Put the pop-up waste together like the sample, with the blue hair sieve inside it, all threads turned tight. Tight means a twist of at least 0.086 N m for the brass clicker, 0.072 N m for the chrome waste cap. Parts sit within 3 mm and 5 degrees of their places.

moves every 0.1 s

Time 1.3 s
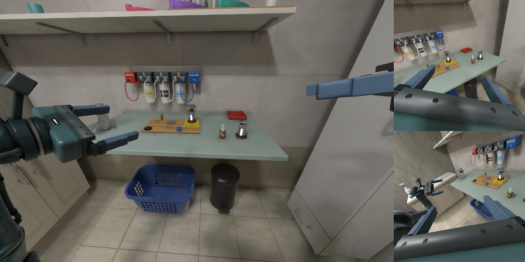C526 R552511310417527550554512583110e622567284 L457533327550515585578536448110e410596273

hold
R500498500 L500498500
R500493500e500494500 L500494500e500494500
R500487500e500488500 L500488500e500487499
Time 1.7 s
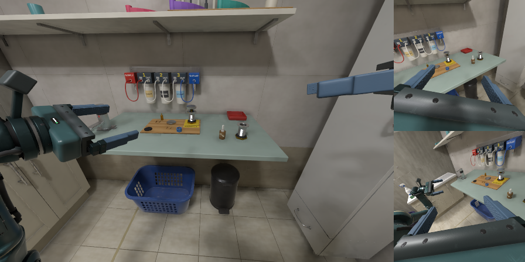C526 R552511310417527550554512583110e622567284 L457533327550515585578536448110e410597274

R500482500e500482500 L500481500e500482500
R500478500e501477500 L500477500e499477503
R500475500e502475500 L500476500e499475504
R500478500e501478500 L500478500e500478502
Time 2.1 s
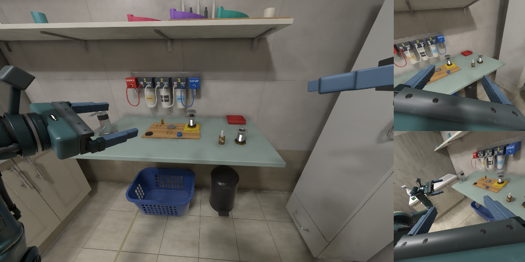C526 R552509310417527550554512583110e623566284 L457531327550515585578536448110e410595275

R500480500e500481500 L500480500e500480500
R500481500e500481500 L500481500e500481499
R500480500e500480500 L500480500e500480500
R500480500e500480500 L500480500e500480500
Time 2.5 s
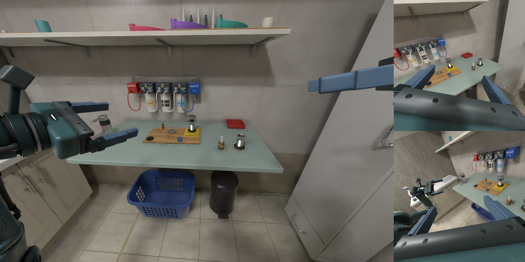C526 R552509310417527550554512583110e623566284 L457531327550515585578536448110e410595275

R500481500e500482500 L500482500e500482499
R500482500e500482500 L500482500e500482499
R500482500e500482500 L500481500e500481499
R500481500e500481500 L500480500e500480500
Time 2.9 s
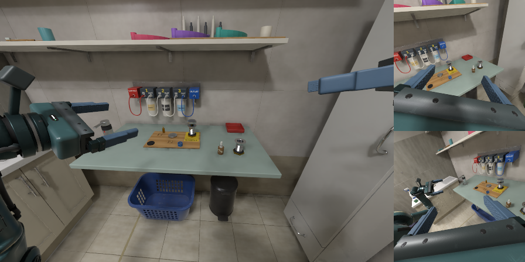C526 R552510310417527550554512583110e623566284 L457531327550515585578536448110e410595275

R500481500e500481500 L500481500e500481499
R500480500e500480500 L500481500e500481499
R500481500e499481500 L500481500e501481499
R500485500e498486500 L500485500e502485496
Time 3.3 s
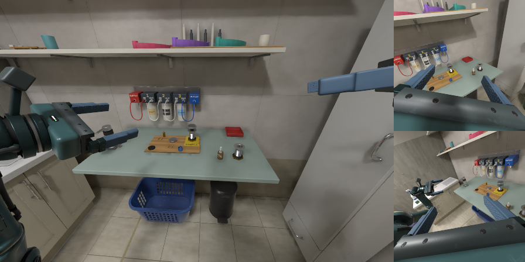C526 R552510310418527550554512583110e623567284 L457532327550515585578536448110e410596274

R500491500e498492500 L500491500e501491495
hold
hold
hold
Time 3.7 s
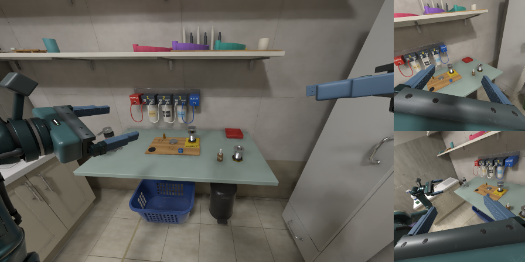C526 R552511310417527550554512583110e622567284 L457533327550515585578536448110e410596273

hold
hold
B501500500
B507502498
B518506495
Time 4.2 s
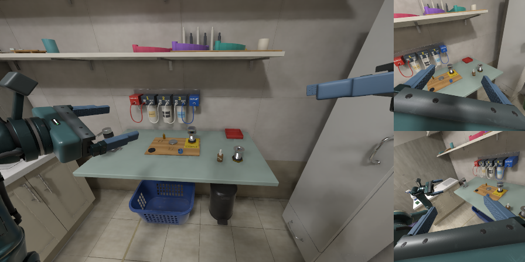C526 R552511310417527550554512583110e622567284 L457533327550515586578537449110e410596273

B530510492
B540513490
B547516488
B553518487
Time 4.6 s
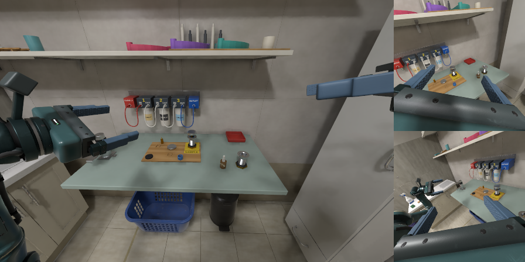C526 R552511310417527550554512583110e623567282 L457533327550515586578536449110e411596270

B558519485
B561519484
B561519484
B559519485
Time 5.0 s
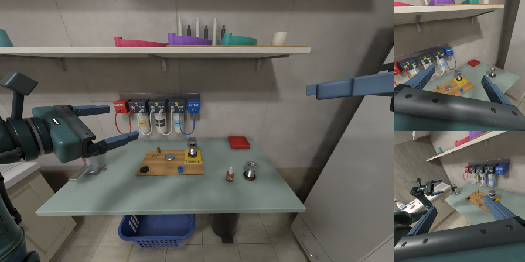C526 R552511310417527550554512583110e624567282 L457533327550515585578536448110e411596269

B555518486
B548516488
B540513490
B531510492
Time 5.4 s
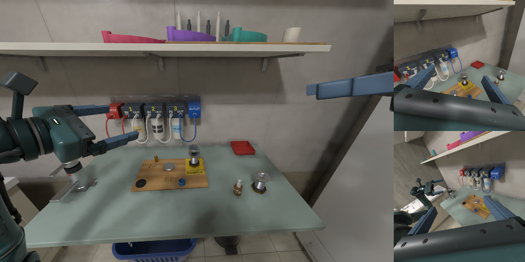C526 R552511310417527550554512583110e623567283 L457533327550515585578536448110e411596271

B521506494
B510503497
hold
hold
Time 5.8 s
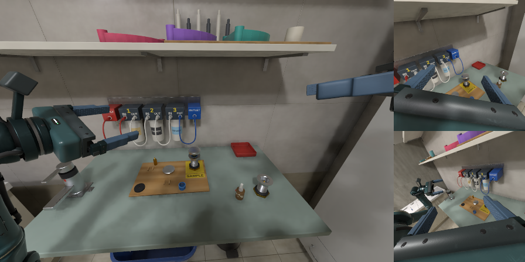C526 R552511310417527550554512583110e622567284 L457533327550515585578536448110e410596273

hold
hold
hold
hold
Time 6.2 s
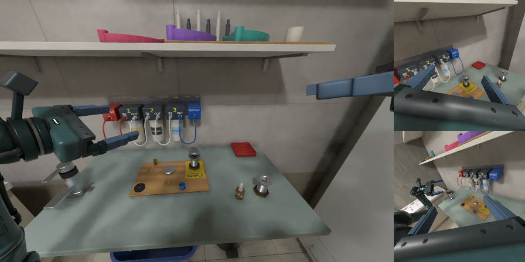C526 R552511310417527550554512583110e622567284 L457533327550515585578536448110e410596273

R502511511498503504500 L507510505495501499495
R504524524496505507496 L515523511489503497486
R506536535496508509500 L521534516483504496500
R509543539497511509495 L525540518480504496489
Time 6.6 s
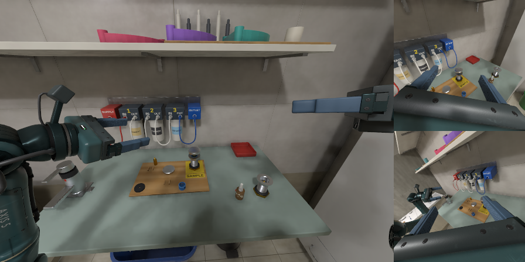C526 R554523321420521556560522577104e617581282 L464544332554529579577522439092e413598273

R512548538498512507500 L526544518479502498500e517507505
R515551537499512505500 L526546517478500499489e518506505
R517552533501512502500 L524547516479499501500e517504505
R518553529502511499495 L522548515480497503490
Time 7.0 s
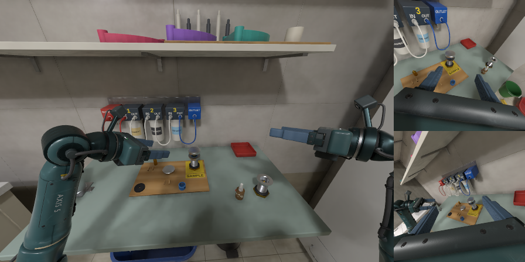C526 R560546336430516570571526566100e605604271 L474565340555552566577500436072e421600275

R520555526503510497500 L521549514480495504500
R522556523504509496500 L519548513481494505490
R523557518504507495500 L516549513483492507500e506496507
R523557513504505494497 L514549514484490509497e501492509
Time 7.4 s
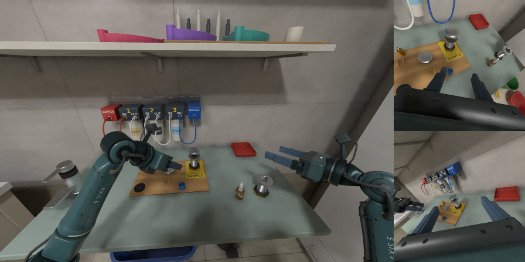C526 R570571345440516578580518558096e594616254 L482587346543573553584490446055e425600278

R524557509504503492500 L511550513486489510500e500489510
R524557505504501491500 L509548513488488511500e498485512
R523552501504499492500 L505543512490488511500e500486512
R521546498503498493500 L502536510493489510500e504489511
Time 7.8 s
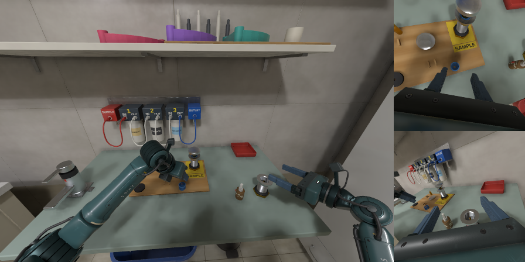C526 R580595347442517579581505558096e588620242 L486608352522587544593495464055e426595283

R516536497502498495500 L501528507495492508500e504491509
R511525496501498496500 L501520505497494505500e505494506
R506512498 L501510503499496503500
R502504500 L500503501
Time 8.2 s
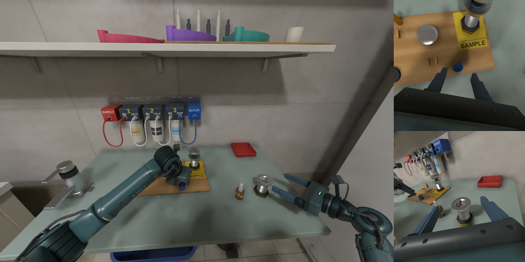C526 R585605346441519578580500560096e587620239 L486615354512590542596501472055e428592286

R500500500
hold
hold
hold
R495511507500500500494 L500506503499500500496
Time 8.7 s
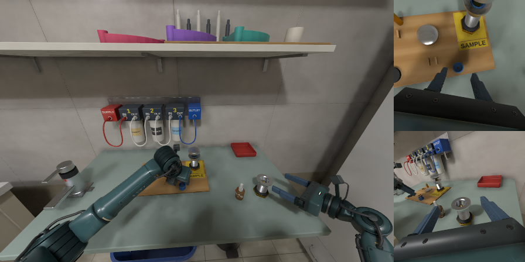C526 R585604346441519578580500560096e587620239 L486615354512590542596501472055e428592286

R490522514500500500487 L501512506499500500491
R487529517 L501515508
R487529517500500500487 L501515508
R488525516e487504511 L501513506
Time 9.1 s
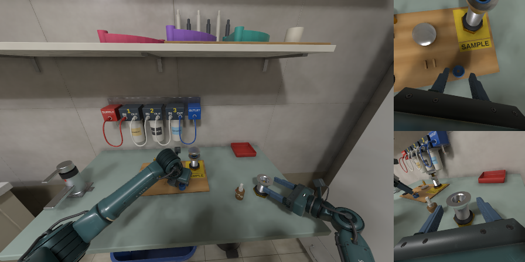C526 R579616352441519578580500560074e583621242 L486621357512590541596500472046e429593286

R489519515500500500489 L501511505
R490513513 L501510505
R492509511 L501509504
R495505507 L501505502
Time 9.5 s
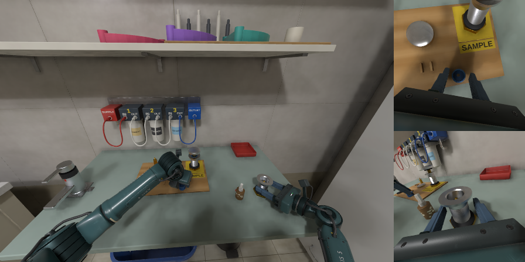C526 R575622358441519578580500560063e579622247 L487626359512590541596500472046e430594286

hold
hold
R500500499500501500460 L500500500500501500483
R500500500500500500460
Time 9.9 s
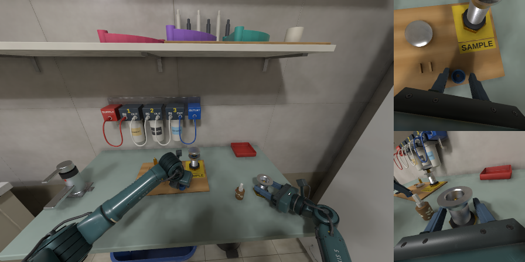C526 R574623359441519579580500560060e579622247 L487626359512590541596500471042e430594286

R500500500500500500460
R500500500500500500460
R500500500500500500460
R501500500500500500490
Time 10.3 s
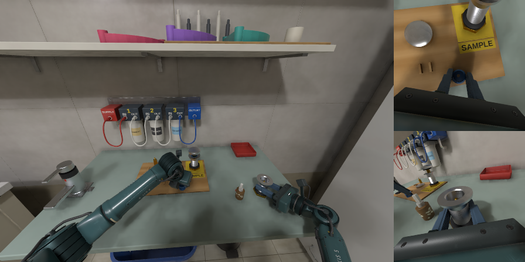C526 R574623359441519578580500560040e579622247 L487626359512590541596500471031e430594286

R501500500500500500490
R500500500500500500490
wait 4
R499485500 L500498500
R496469499 L500496500
R486455496e502499502 L500494500
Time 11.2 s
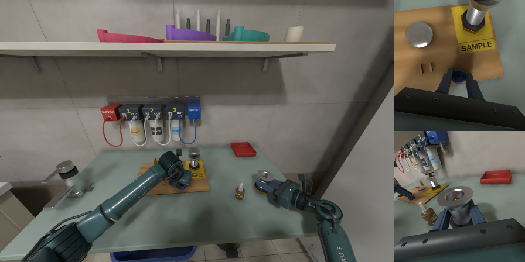C526 R573614358441520578580500560040e580622247 L487625359512590541596500471031e430593286

R475451493e497501503 L500494500
R463455491e492502503 L500494500
R454464490500499500500e486503501 L500494500
R448475488e478504499 L500494500
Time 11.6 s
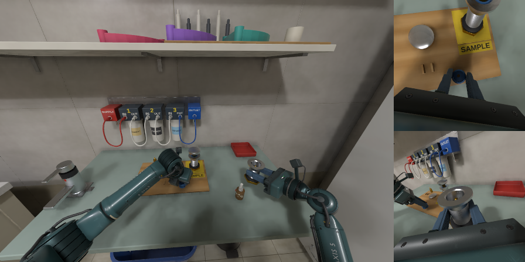C526 R558598355441520578580500560040e577623248 L487622359512590541596500471031e430592287

R445486487e471505494 L500494499
R445504487500499501500e467505485 L500495499
R448520488e467503476 L499495500
R453532490 L500495500
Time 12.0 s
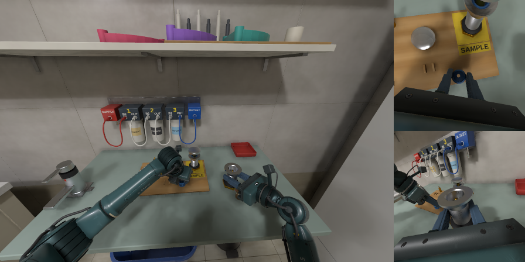C526 R535598349440519578579500561040e563624241 L487620359512590541596500471031e430592287

R457538491501499500500e489499472 L500496500
R463537491e498498477 L500497500
R469533492500499500500 L502495499
R477527494e500498490 L511488493500504500500
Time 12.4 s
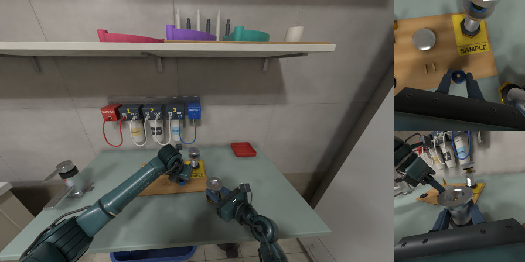C526 R516616345439519577579500562040e558624231 L488618359513590541595500470031e430591288

R485521496 L523481486500508500500
R493516498500499500500 L535475480500512500500
R497513499 L543472476500515500500e514484513
L543479475500515500500e515484513
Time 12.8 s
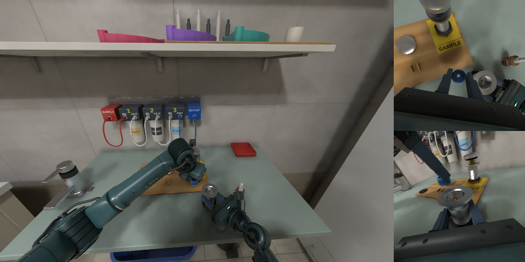C526 R513622344439518577578500562040e560624229 L504607350520590538588500452031e435587292

R501502499 L540488476500513500500
L533496480500510500500
L525500486500507500500
L513501493500504500500
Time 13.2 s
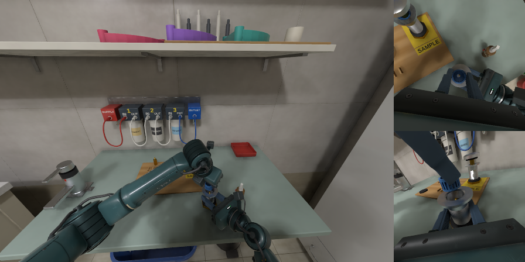C526 R513622344439518577578500562040e560624229 L517605342525590535580500441031e442584294

L504500498
hold
hold
L500504500
L501508500
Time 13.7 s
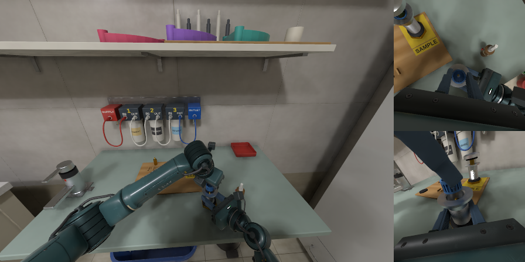C526 R513622344439518577578500562040e560624229 L517606342526590535580500440031e442585294

L501510500
L500511500
L500510500
L500508500
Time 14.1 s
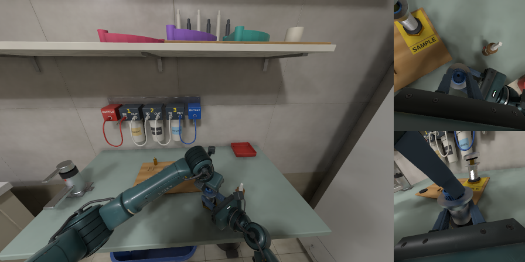C526 R514622344439518577578500562040e561624229 L517610342525590535580500440031e442587293

L500505500
hold
L501500500
hold
L500500500500500500513
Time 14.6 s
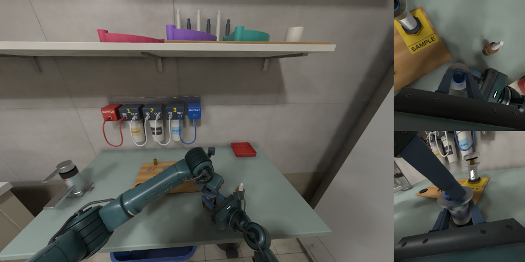C526 R513622344439518577578500563040e561624229 L517611342526590535580500440032e442587293

hold
hold
hold
L500499501
L494490505501499500500
